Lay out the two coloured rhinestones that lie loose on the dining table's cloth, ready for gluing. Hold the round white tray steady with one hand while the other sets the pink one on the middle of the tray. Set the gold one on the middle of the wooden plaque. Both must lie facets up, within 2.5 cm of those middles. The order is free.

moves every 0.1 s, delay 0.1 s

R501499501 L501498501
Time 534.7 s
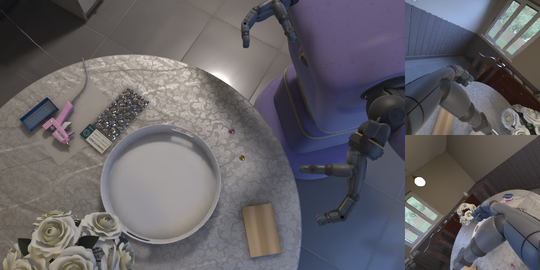C573 R536673360507511401401509494083t517489604i526592607m507592607e509692455 L552671274409533474465475591083t517511604i526408607m507408607e636676262

R502496502 L502496502e502494502
R503489502e503498501 L503489502e508483505
R504481502500500501500e506493502 L504480502499500501500e512471508
R504475502e508487504 L504474502e514463510
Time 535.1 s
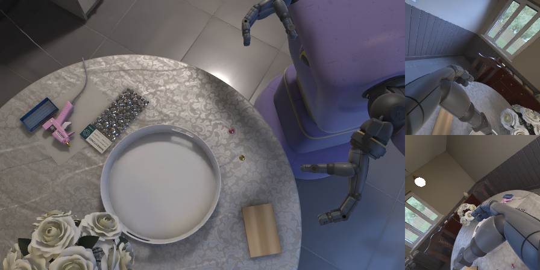C573 R536670360507511401401509494083t517489604i526592607m507592607e510691455 L553668274409533474465475591083t517511604i526408607m507408607e638673263

R502471502e509484505 L502470502e514459513
R500473501e508485504 L501473501e511461512
R500476501e508486505 L500477501e508465509
R500479501e508486506 L500478501e507466508
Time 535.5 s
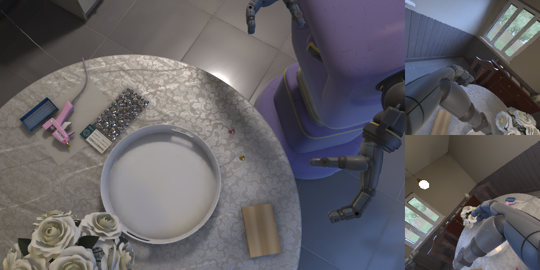C573 R537659361507511401401508494083t517489604i526592607m507592607e513684456 L553656274409532474465476591083t517511604i526408607m507408607e644657268

R500478501e508486506 L500478501e506466509
R500479501e507488505 L500479501e505467509
R499482501e507490504 L499482501e504468508
R498488501e506494505 L499487501e502471507
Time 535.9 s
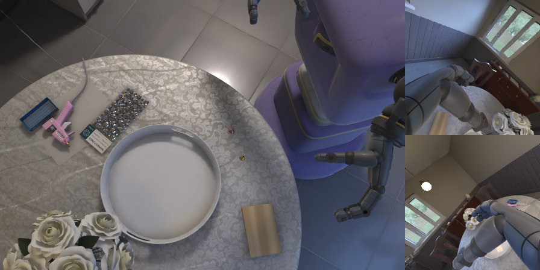C573 R537650360507511401401508494083t517489604i526592607m507592607e517677458 L553648274409532474466476591083t517511604i526408607m507408607e647642272

R499496501e503501503 L499495501e500482504
R499499501
hold
L501497501500500500500
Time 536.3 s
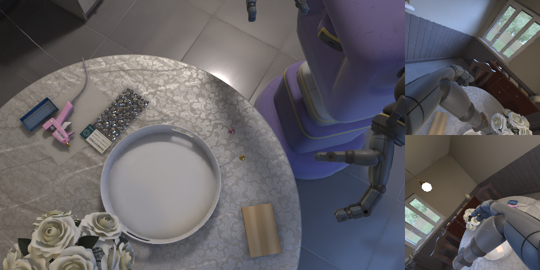C573 R535649360507511401401509494083t517489604i526592607m507592607e518676460 L552646274409532474465476591083t517511604i526408607m507408607e648634274

hold
Lt513502499i500507500m500507500
Lt514502499i500516502m500516502
Lt513501499i500517501m500517501
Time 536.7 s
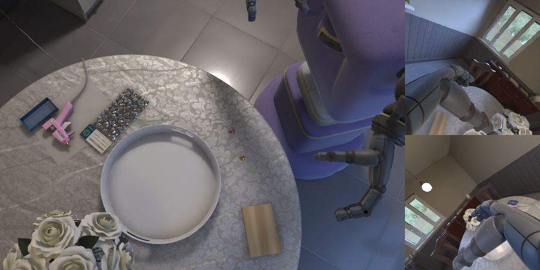C573 R536648360507511401401509494083t517489604i526592607m507592607e518676459 L552646274409532474465476591083t523512604i526412607m507412607e648635274

Lt511500499i500516501m500516501
Lt510500499i500515500m500515500
Lt511500498i500514499m500514499
Lt513500497i500513499m500513499
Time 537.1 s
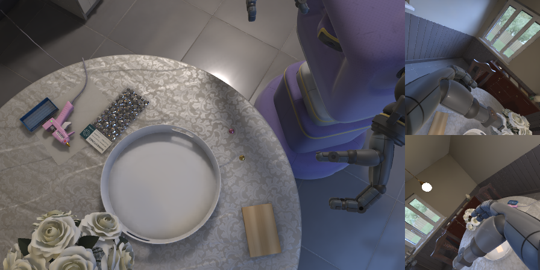C573 R536648360507511401401509494083t517489604i526592607m507592607e518676459 L552646274409532474465476591064t538512603i526433608m507433608e648635274

Lt514500496i500512499m500512499
Lt514499495
Lt514499494i500504499m500504499
Lt513499494
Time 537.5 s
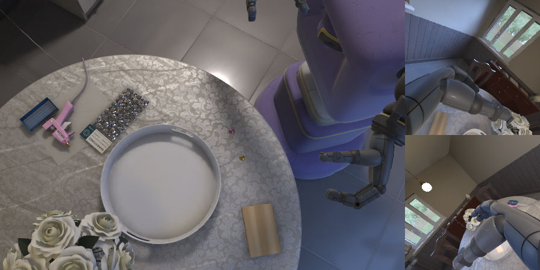C573 R536648360507511401401509494083t517489604i526592607m507592607e518676459 L552646274409532474465476591050t554512598i526446607m507446607e648635274

Lt511499495
Lt511498494
Lt511497493
Lt511497492
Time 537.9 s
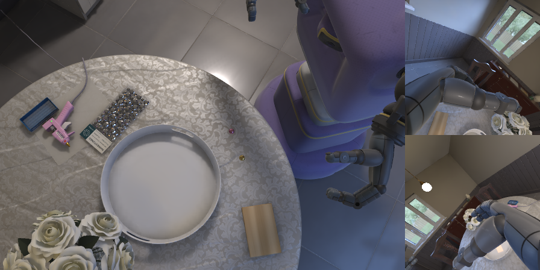C573 R536648360507511401401509494083t517489604i526592607m507592607e518676459 L552646274409532474465476591048t569510590i526447606m507447606e648635274

L502497502t510497492
Lt509498493
L502497502t507498494
Lt508497493
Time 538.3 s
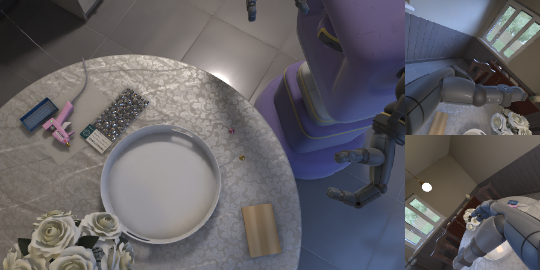C573 R536648360507511401401509494083t517489604i526592607m507592607e518676459 L552646274409532474465476591045t582507581i526447606m507447606e649634274

Lt508496492
Lt508496491
Lt508496490
L501500501501500500500t507496491
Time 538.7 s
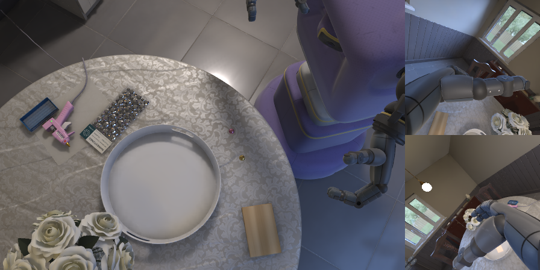C573 R536648360507511401401509494083t517489604i526592607m507592607e518676459 L552645274409532474465476591041t590503573i526447606m507447606e649634274

L499502502503501500500t506496491
L497505502505502501500t506495490
L496508502507503502500t506495489e499505497
L494512502509504502500t505496490e500506496
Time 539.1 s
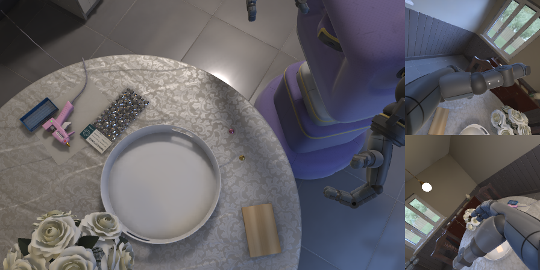C573 R536648360507511401401509494083t517489604i526592607m507592607e518676459 L551648275408533478467470590035t600497559i526447606m507447606e648635273

L492514504511505503500t505495490e499509494
L491516506514506504500t504494488e498511493
L490518507516506504500t504493488e498513491
L489519509518507504500t503494489e498514491
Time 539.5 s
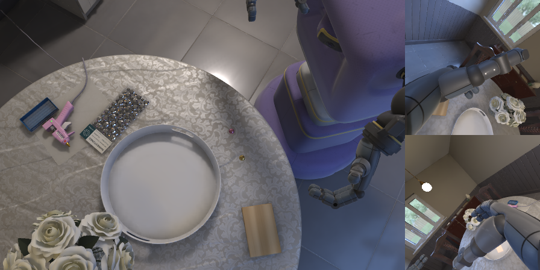C573 R536648360507511401401509494083t517489604i526592607m507592607e518676459 L547655276405531491476453585029t606491545i526447606m507447606e649640271

L488521511520507505500t502495491e497517490
L488521513523507506500t501498495e497519490
L487521516525507507500e497520490
L487520519527507507500e495522490
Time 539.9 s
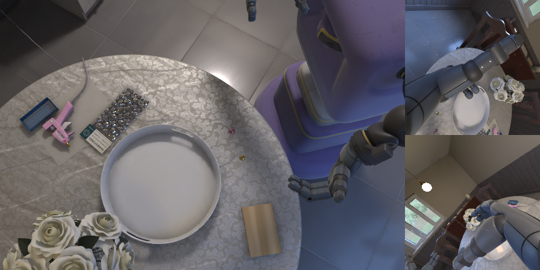C573 R536648360507511401401509494083t517489604i526592607m507592607e518676459 L541664281403523510489426567023t608485535i526447606m507447606e648647266

L487518521529507507500e494524490
L486516523531507508500e494525490
L487513524533507509500e494527491
L488511525535506509500e491530492
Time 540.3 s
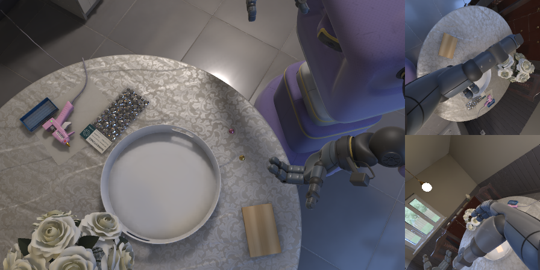C573 R536648360507511401401509494083t517489604i526592607m507592607e518676459 L535672291403503526505404528023t609485535i526447606m507447606e646658262

L488508525538505508500e491532492
L489504524539505508500e490532494
L490501523540504508500e489533495
L490498521541504507500
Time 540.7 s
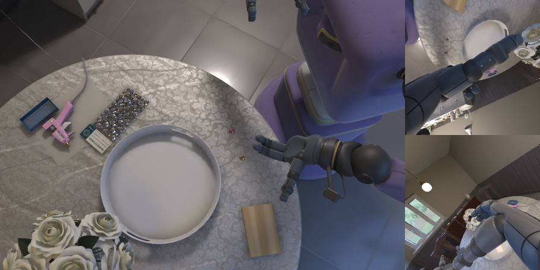C573 R536648360507511401401509494083t517489604i526592607m507592607e518676459 L529675300407474526518406470023t609485535i526447606m507447606e643671259

L490497517542503507500
L490497513543502506500e484537500
L491497510544501505500
L491498507544501504500
